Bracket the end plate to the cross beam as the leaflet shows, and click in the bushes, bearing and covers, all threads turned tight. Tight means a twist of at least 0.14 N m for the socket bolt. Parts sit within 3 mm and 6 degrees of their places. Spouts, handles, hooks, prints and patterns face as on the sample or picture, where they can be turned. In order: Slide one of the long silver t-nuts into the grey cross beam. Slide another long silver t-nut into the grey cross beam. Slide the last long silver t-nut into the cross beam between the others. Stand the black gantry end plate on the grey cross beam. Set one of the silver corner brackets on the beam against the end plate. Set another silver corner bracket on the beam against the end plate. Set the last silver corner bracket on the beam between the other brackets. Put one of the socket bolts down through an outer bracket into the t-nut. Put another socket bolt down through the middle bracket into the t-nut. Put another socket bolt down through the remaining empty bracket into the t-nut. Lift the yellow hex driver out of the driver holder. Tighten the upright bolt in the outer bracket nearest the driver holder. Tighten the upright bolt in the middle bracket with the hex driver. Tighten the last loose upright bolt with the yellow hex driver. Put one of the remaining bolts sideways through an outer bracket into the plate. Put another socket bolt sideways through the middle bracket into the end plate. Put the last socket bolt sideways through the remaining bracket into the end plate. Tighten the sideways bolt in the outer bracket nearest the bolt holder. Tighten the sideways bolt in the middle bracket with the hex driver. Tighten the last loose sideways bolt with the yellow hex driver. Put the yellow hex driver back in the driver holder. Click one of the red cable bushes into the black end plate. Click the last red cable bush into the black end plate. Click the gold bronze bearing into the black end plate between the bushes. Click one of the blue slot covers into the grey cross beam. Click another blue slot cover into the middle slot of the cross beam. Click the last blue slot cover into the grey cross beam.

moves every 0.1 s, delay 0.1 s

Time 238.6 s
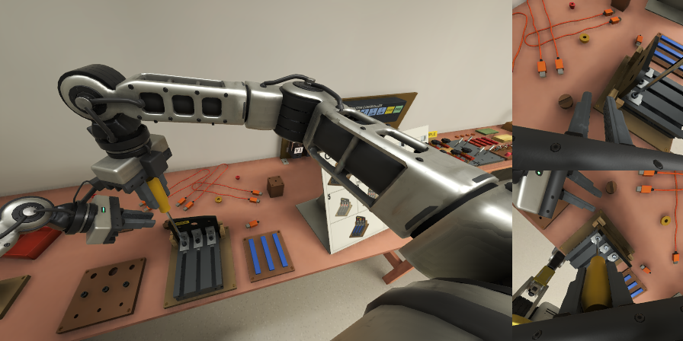C540 R448572312500600500525500597025e519528322 L428605321559570541557501418018e383566227

R500502503500549500500
R500502504500560500500
R500502504500561500500
R500502504501561499500
R500502503501561499500
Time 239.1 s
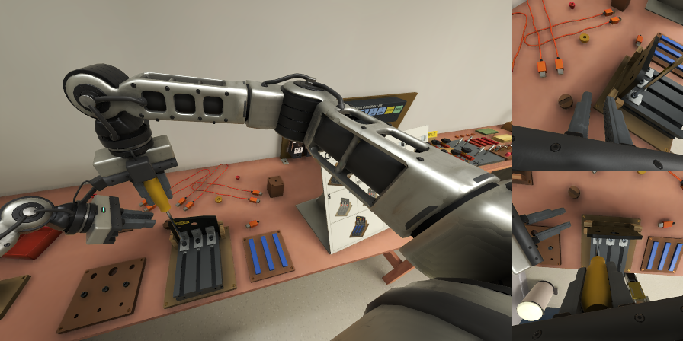C540 R448572313500600499591501541025e519528322 L428605321559570541557501418018e383566227

R500502502502561500500
R500502502502561500500
R500502502502561500500
R500502502502561500500
R500502502502561500500
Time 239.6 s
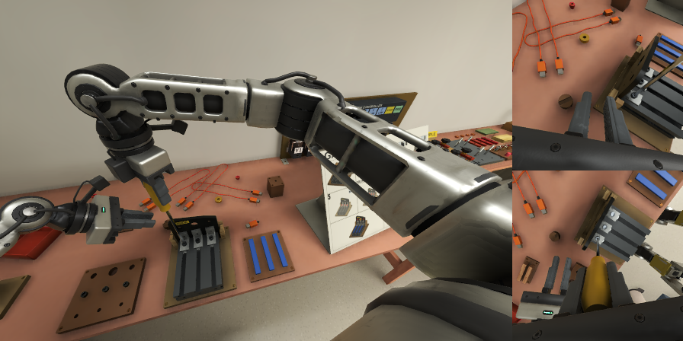C540 R448572313500600498578499437025e519527322 L428605321559570541557501418018e383566227

R499502502502561500500
R499502502502561500500
R499502502502561500500
R499502502502561500500
R500502502503561500500
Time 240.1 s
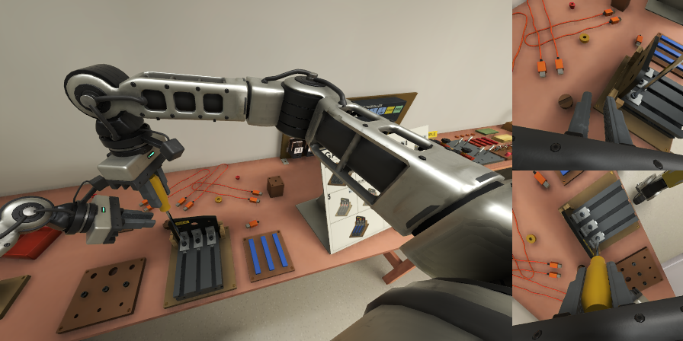C540 R448572312500600498479498402025e519527322 L428605321559570541557501418018e383566227

R499502502503561500500
R499502502502561500500
R499502502502561499500
R499502502502561499500
R499502502502561499500
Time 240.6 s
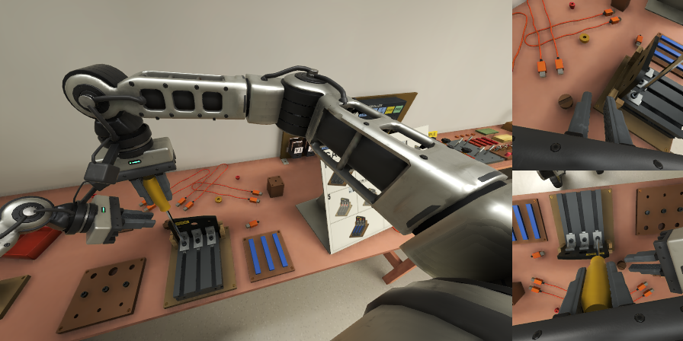C540 R448572312500600498403500475025e519525322 L428605321559570541557501418018e383566227

R500502503502561499500
R500502503502560499500
R500502503502557499500
R500500502502537499500
R500498502
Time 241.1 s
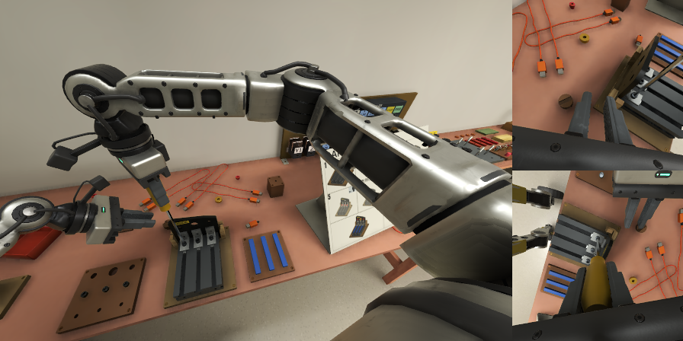C540 R448572312500600498429501571025e519524322 L428605321559570541557501418018e383566227

R500496502
R500494502502497500500
R500495501503476501500
R500498500502454501500
R501500499500443500500
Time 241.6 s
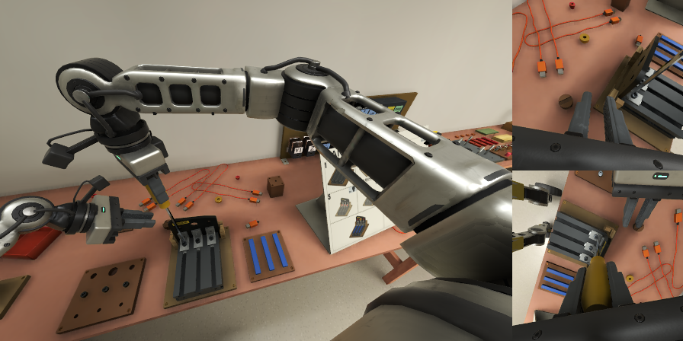C540 R448571313500600501417499556025e519523321 L428605321559570541557501418018e383566227

R501501499500441499500
R501500499500440500500
R500500499500440500500
R500500500500440500500
R500500500500440500500
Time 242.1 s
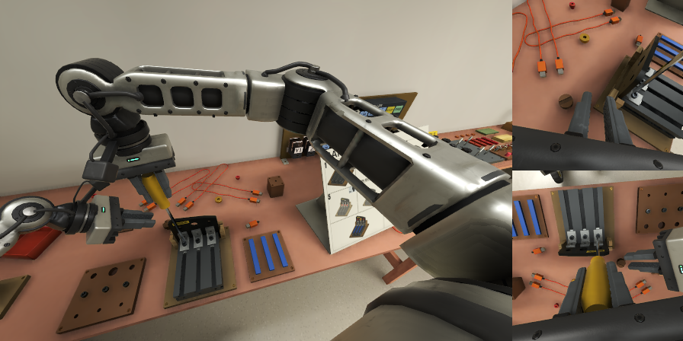C540 R448571312500600501412501452025e519524322 L428605321559570541557501418018e383566227

R500500500500441500500
R501500500500441500500
R501500500499440500500
R500500500499440500500
R500500500500440500500
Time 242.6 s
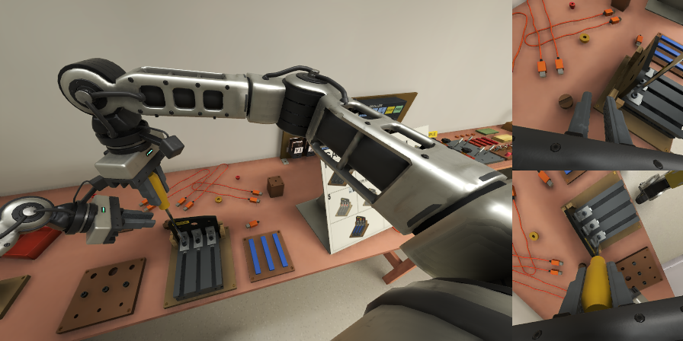C540 R449571312500600500503500400025e520525322 L428605321559570541557501418018e383566227

R500500499500440500500
R500500499500440500500
R499500500500441500500
R499500500500441500500
R500499499500440500500
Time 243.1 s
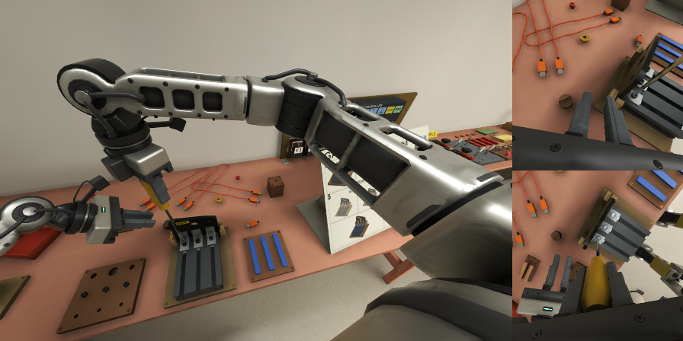C540 R448571312500600500590500457025e519526322 L428605321559570541557501418018e383566227

R500499499500440500500
R500500500500440500500
R500500500499440500500
R500500499500440500500
R500500499500440500500
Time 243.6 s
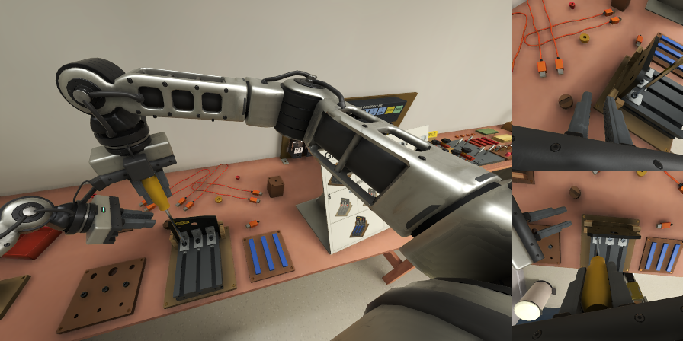C540 R448571312500600500579500561025e519527322 L428605321559570541557501418018e383566227

R500501499500444500500
R500502500500465500500
R500503500500487500500
R500505500
R500506500
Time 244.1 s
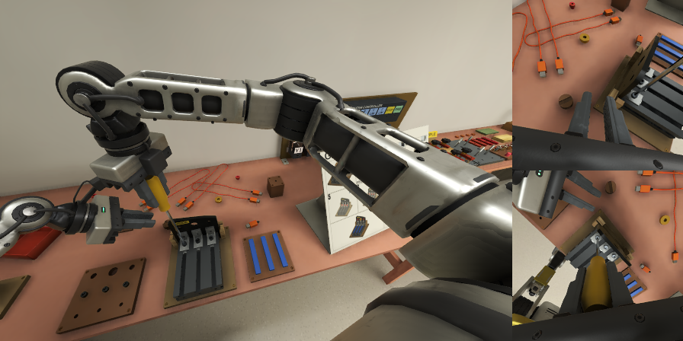C540 R448572312500600500526500597025e519528322 L428605321559570541557501418018e383566227

hold
hold
R500502501500519499500
R500502503500536499500
R500502504500537500500
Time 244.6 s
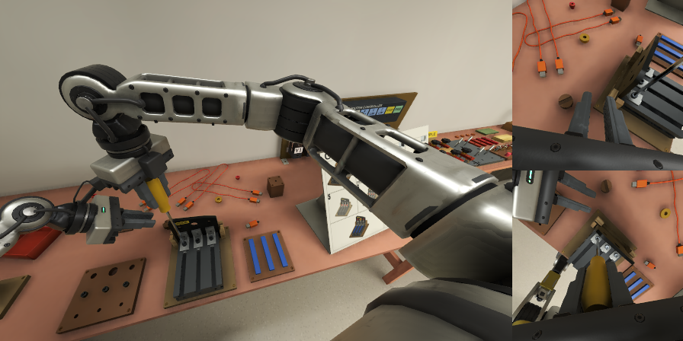C540 R448572312500600500542500591025e519528322 L428605321559570541557501418018e383566227

R500502505501530500500
R500502504501526499500
R500502503502524499500
R500502502502524500500
R500502502502525500500
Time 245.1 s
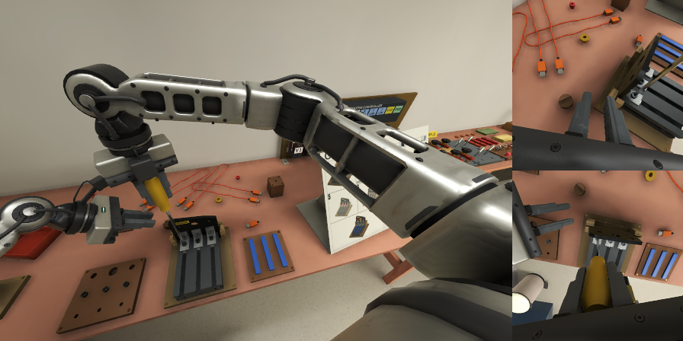C540 R448572313500600498581501558025e519528322 L428605321559570541557501418018e383566227

R500502502502525500500
R500502502502524499500
R500502503502524500500
R500502503502525500500
R500502503502525500500
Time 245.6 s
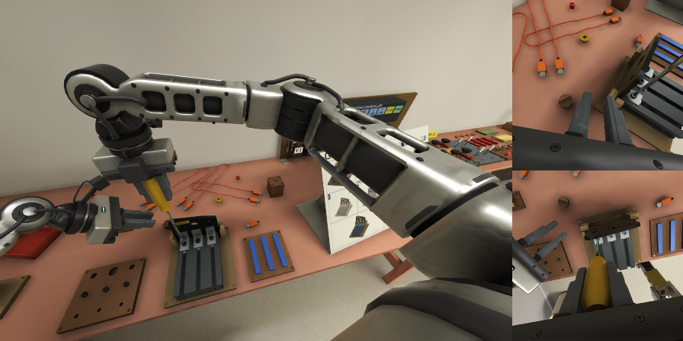C540 R448572313500600498598500518025e519528322 L428605321559570541557501418018e383566227

R500502502502525500500
R500502502502525500500
R500502502502525500500
R500502503502525500500
R500502503502525500500
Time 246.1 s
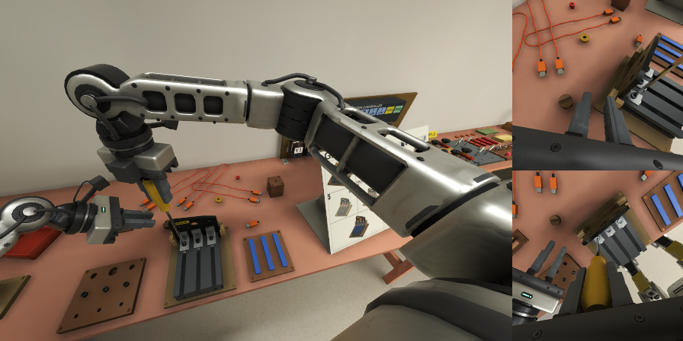C540 R448572313500600498597500475025e519528322 L428605321559570541557501418018e383566227

R500502503502525500500
R500502503502526500500
R500502503502526500500
R500502503502526500500
R500502503502526500500
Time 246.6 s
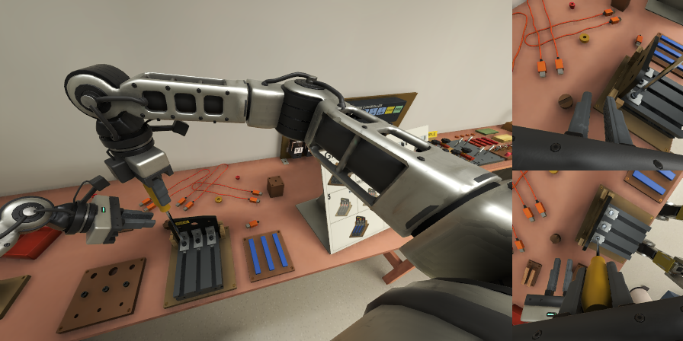C540 R448572313500600499578499438025e519528322 L428605321559570541557501418018e383566227

R500502503501526500500e499502500
R500502503501521500500
R500502503502515500500
R500502503502512500500
R500502503501511500500
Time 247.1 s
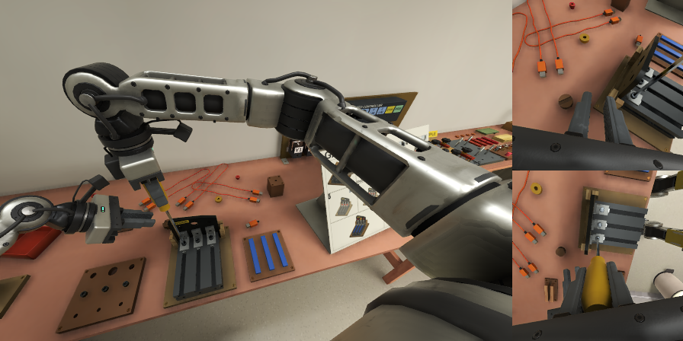C540 R448572312500600499555499417025e519528322 L428604321559570541557501418018e383566227

R500502504501511500500
R500500501500499500500
hold
R500500500
hold
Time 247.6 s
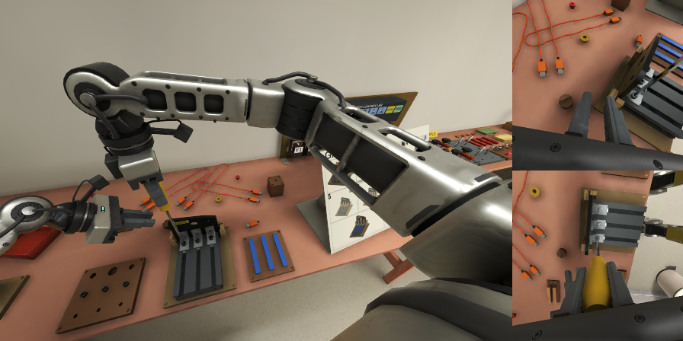C540 R448572312500600498553499415025e520527322 L428604321559570541557501418018e383566227

hold
R500500500500509500500
R500500500500516500500
R500500500500513500500
hold
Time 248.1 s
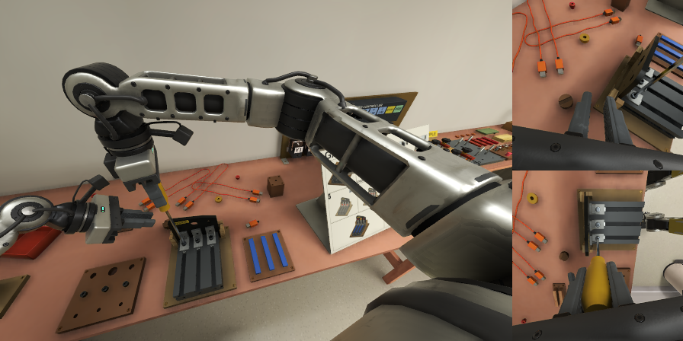C540 R448572312500600499543499410025e520527322 L428604321559570541557501418018e383566227

hold
R500500501500497500500
R500500501500493500500
R500498501500494500500
R500496500
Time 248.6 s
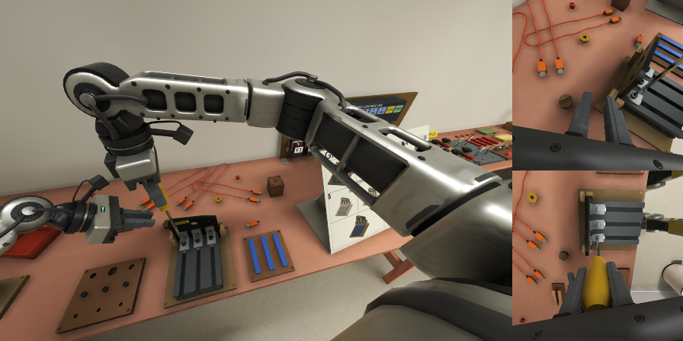C540 R448572312500600498547499412025e520527322 L428604321559570541557501418018e383566227

R500494500
R500495500501499500500
R500497500
hold
hold
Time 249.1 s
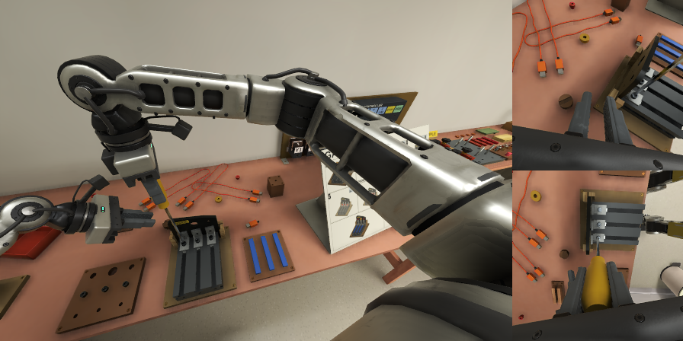C540 R448570313500600499549500413025e519526322 L428604321559570541557501418018e383566227

R500497499 L498500498503503502506
R500494497500498500500 L495501495507507504500
R500486491501495500500 L491503491513513508500
R501478485502491501500 L487505487519518512500
R509473483504486501500e507476499 L483506483524523515500
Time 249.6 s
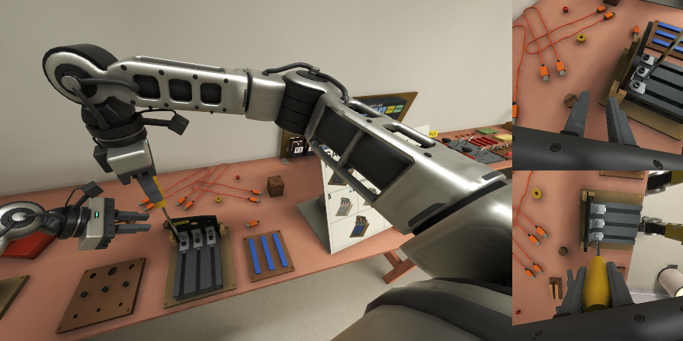C540 R449566310499600500553500415025e519525322 L425605318559569543544517412024e382566224

R520473484505482501500e517473502 L481506481527526517500
R535479491505479501500 L481507480528528518500
R547487499505478500500e545486511 L482507480529528519500
R555493507506478500500e554487510 L481507481529528519500
R558497512507477499500e559495508 L481507480529527520500
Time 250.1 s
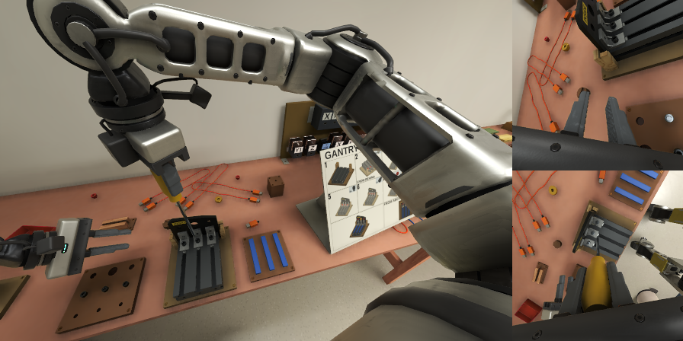C540 R465555305496599509579509440025e531514324 L415609308560564548489566426024e380566211

R557501519507475498500e559504505 L480507480529526521500
R555504526508473496500 L481507480529526521500
R554506531509472496500 L480507480530526521500
R553507534510471496500 L480507480530525521500
R552507534511471495500 L481507480530524521500
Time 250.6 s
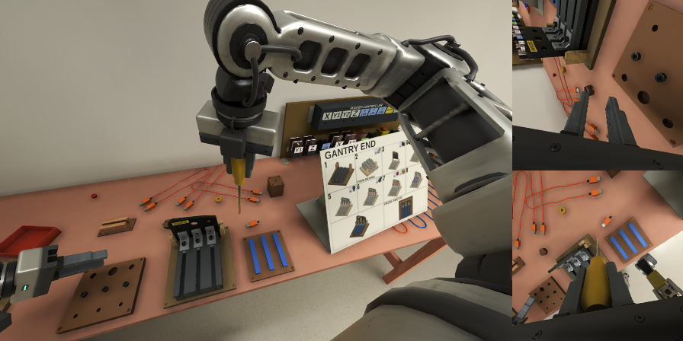C540 R495556317492597522598511486025e564516325 L404612297561559553438577485024e381565200

R550507534511471495500 L481507480529524522500
R545506531510474495500 L481507480529524523500
R539505526508477496500 L480507481530523523500
R528504518506483497500 L481508481529522523500
R517503511504490498500 L484509483527520521500
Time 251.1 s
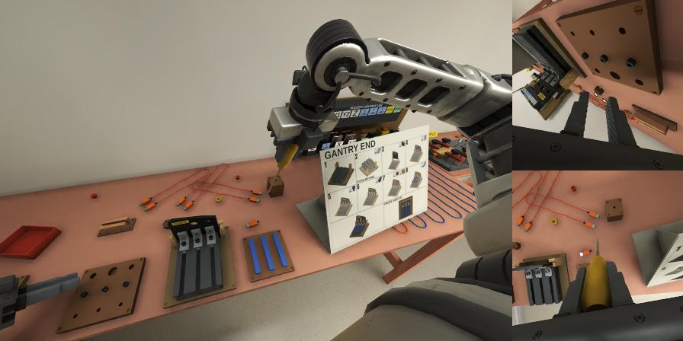C540 R519559333486593533594502534025e594526313 L393616287562553557422537550024e383565191

R507501506502495499500 L489511488522517517500
L493513493516512513500
R500500500 L498512498510507507500
L501509500504503503500
hold
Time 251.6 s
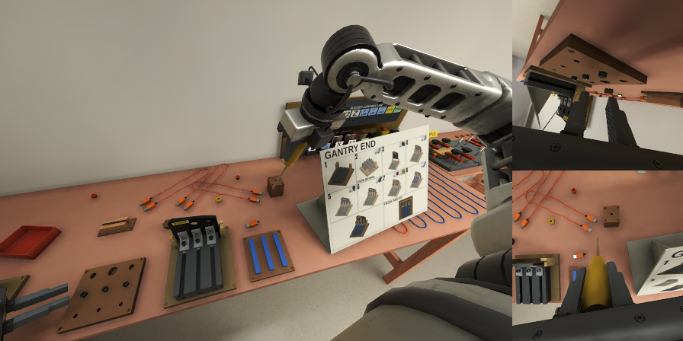C540 R522560335485593535592500540025e600528309 L389622282564549559432501573024e386570189

L500501501
hold
hold
L500502500
L501504501
L503508503
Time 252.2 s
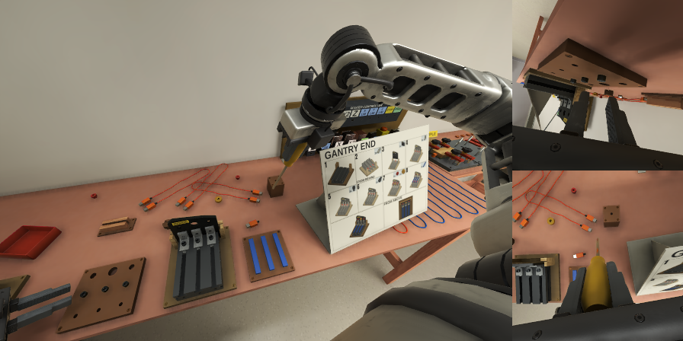C540 R522560335485593535592500540025e600528309 L389623283563550559432500573024e386571190

L504511504500501500500
L504512504
L503511504
L503508503
L501504501
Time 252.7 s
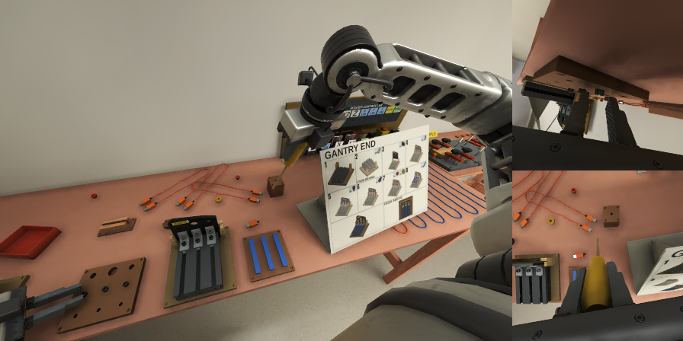C540 R522560335485593535592500540025e599527309 L391628285564550559432500574024e388575193

hold
hold
L500500500500500500485
hold
hold
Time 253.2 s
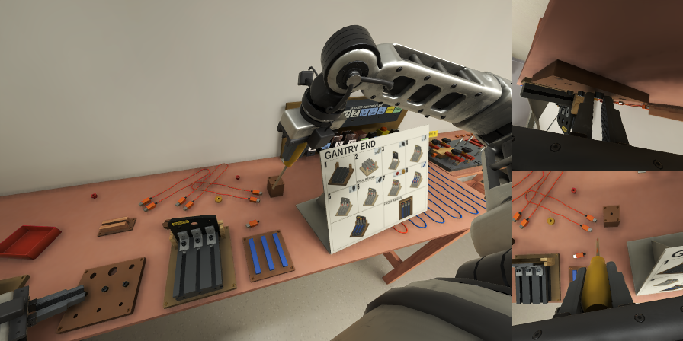C540 R522560335485593535592500540025e599528309 L392629285564550559432500574011e388575193

hold
hold
L500500500500500500497
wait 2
L500499500
L500497500
L500494500
L501491500500500501500
L504486501501501503500
L508482502503502506500
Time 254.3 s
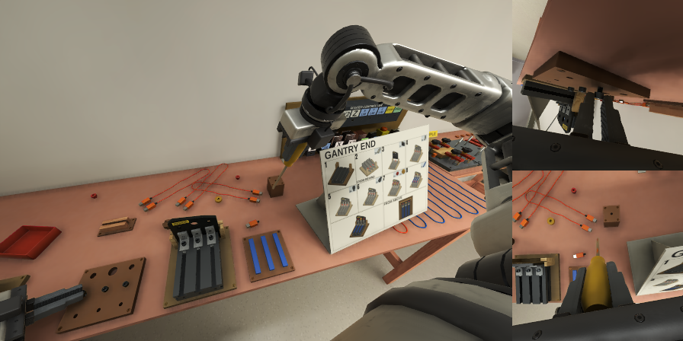C540 R522560335485593535592500540025e600527309 L392627285564550559432500574011e388574192

L518479505507506513500
L529477508510510521500
L540477511513513528500
L547479513514516533500
L551483513514518534500e494493507
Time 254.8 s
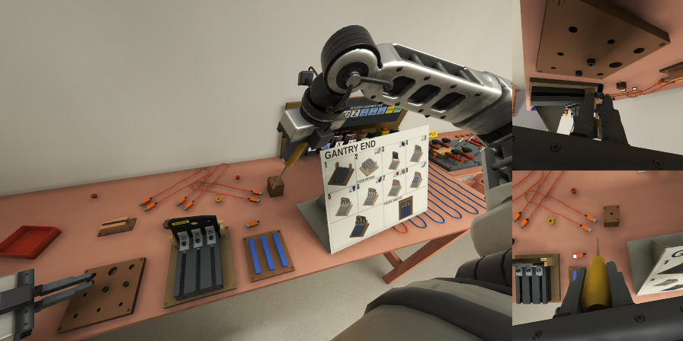C540 R522560335485593535592500540025e600528309 L404616288555560559447470580011e384565187

L552485514513520534500e499509516
L553487514511521534500e506526527
L553489516509521535500
L554490516508522535500
L553489517506523534500
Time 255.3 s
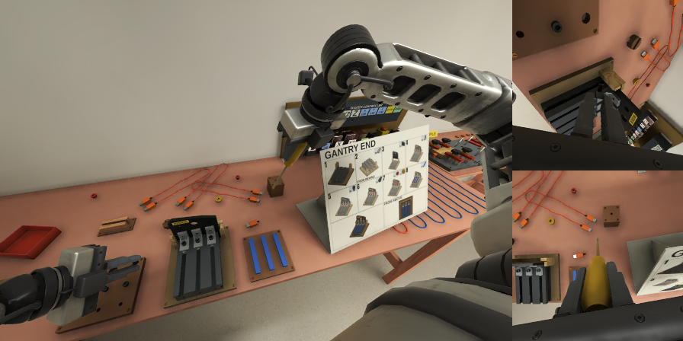C540 R522560335485593535592500540025e599527309 L432608295533575557509437577011e385573198

L553490516503524534500
L552492515501525534500
L546499514500526534500
L539509513498527533500e527488568
L527520513496525530500e516474559
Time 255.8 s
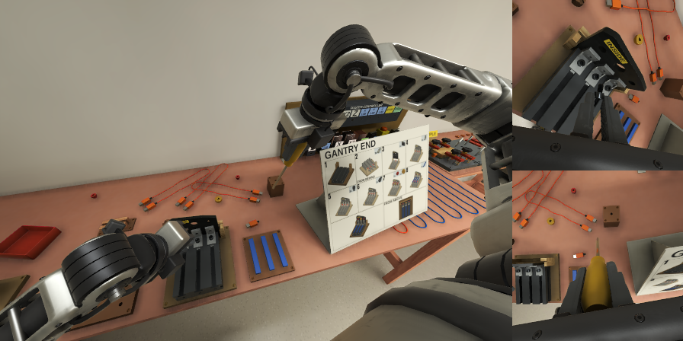C540 R522560335485593535592500540025e599527309 L460604303507584553575460553011e400584236

L515527514495521525500e509468547
L506527513496515518500e507477530
L501522512497510511500
L500515510498505505500
L499508507
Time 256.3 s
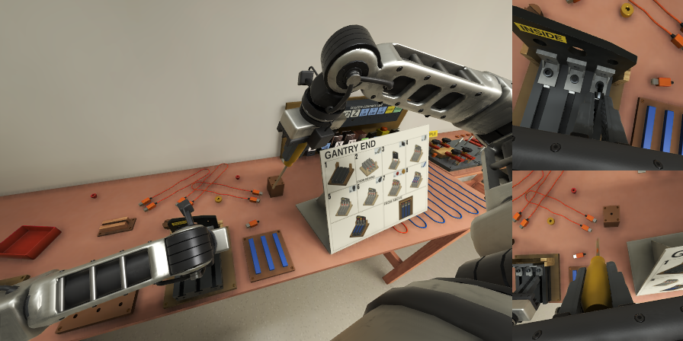C540 R522560335485593535592500540025e599527309 L468616311489586549597499524011e407573258

L499503503
hold
hold
L500500500
L499500501
L499501503
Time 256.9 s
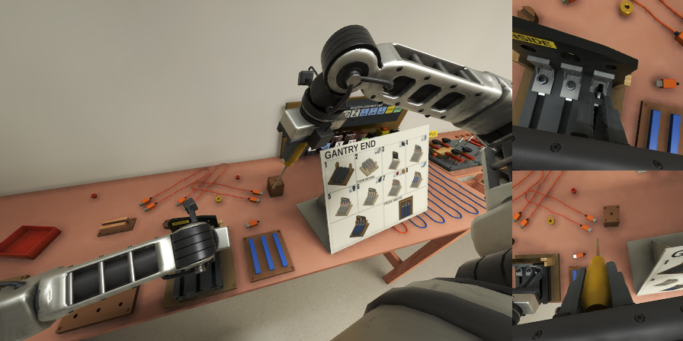C540 R522560335485593535592500540025e599527309 L468618313489587548597500522011e408573258

L499500504501500499500
L499500504
L498500504
L499500505
L500500505
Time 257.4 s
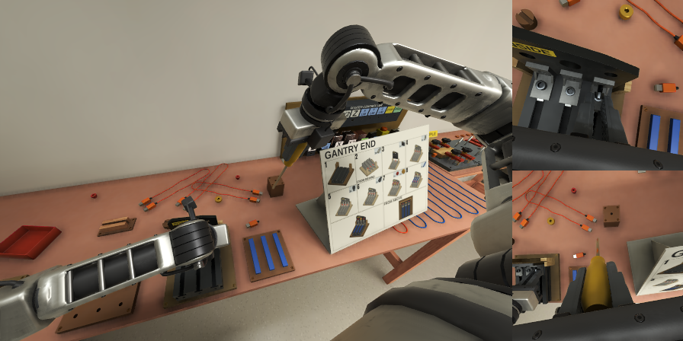C540 R522560335485593535592500540025e600527309 L467618315489586549597499522011e407573258

L500500504
L499500504
hold
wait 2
L500500500
hold
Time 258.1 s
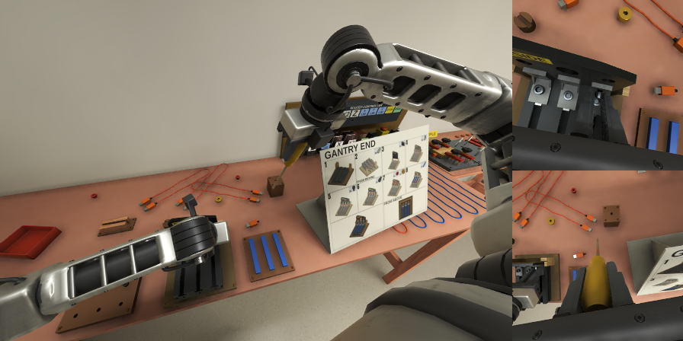C540 R522560335485593535592500540025e599527309 L467618316489587549597499522011e407572259

hold
hold
L500500501500500500507
hold
hold
hold
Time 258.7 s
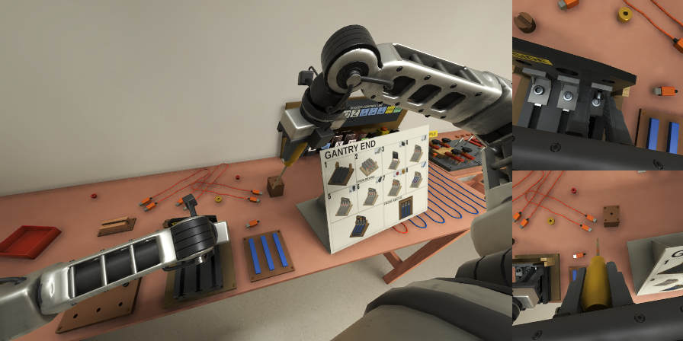C540 R522560335485593535592500540025e599527309 L467618316489586549597499522018e407572259

hold
L500498499
L500494497500499500500
L498488493500498498500
L494482488501495494500
L486479481503489488500
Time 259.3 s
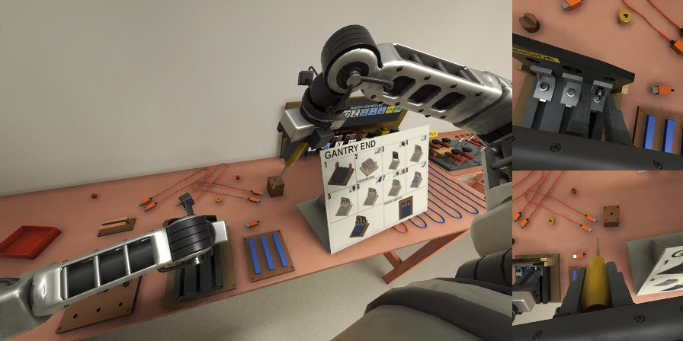C540 R522560335485593534592500540025e599527309 L466614314490587549597497524018e407572259

L477480477503483480507
L466485476503477472500
L458490477502473467500
L454495478500472465500
L453499480498472464500
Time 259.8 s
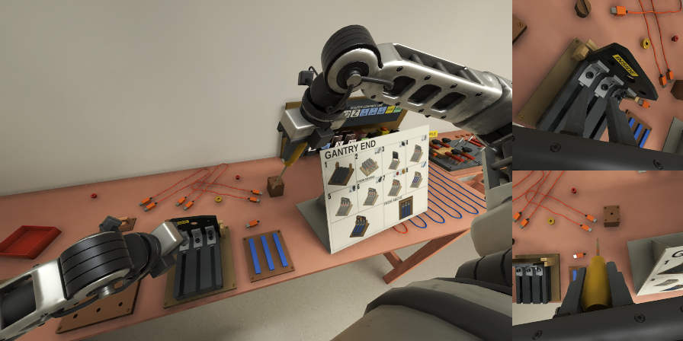C540 R522560335485593534592500540025e600528309 L450606302511584553569456557025e389571235

L452501482497473463500
L453503484496474463500
L456505485494476465500
L460507486492478467500
L463510487490480469500e500482475
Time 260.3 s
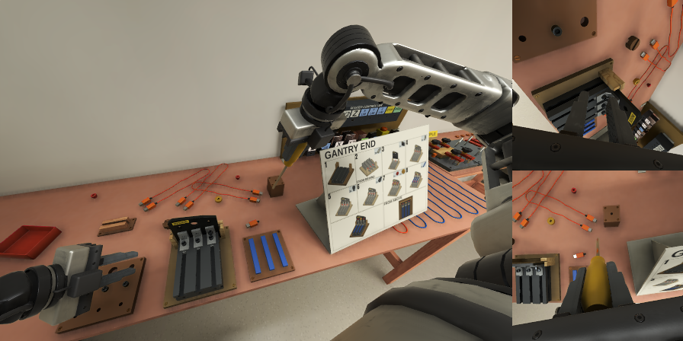C540 R522560335485593535592500540025e600528309 L426608293538573557497440580025e377556199

L466513488489482470500e504497482
L468515488488483469500e506508486
L466517487486483467500e507514491
L468518488486484467500
L476518492489486473500
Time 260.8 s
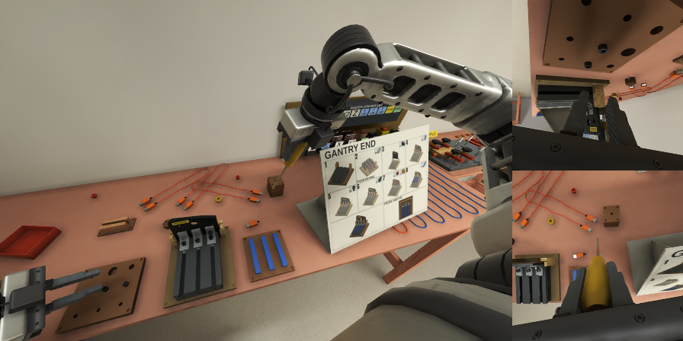C540 R522560335485593535592500540025e600528309 L406616287557559557444477580025e379554189

L485517496493490481500
L494513500496495490500
L499509501498498496500
hold
hold
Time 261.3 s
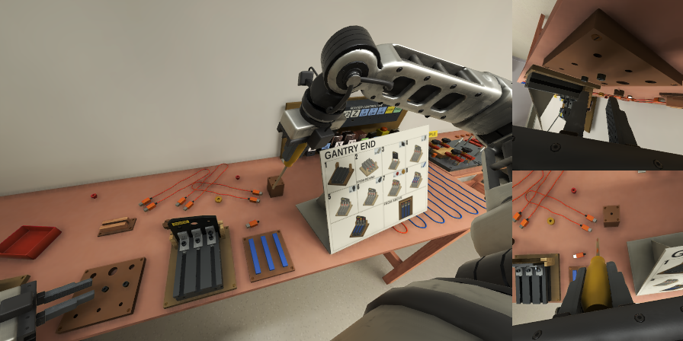C540 R522560335485593535592500540025e600528309 L401623285563550559432500573025e382562190

hold
L501502501
L502504502
L503507503
L504510504500501501500
L505512504
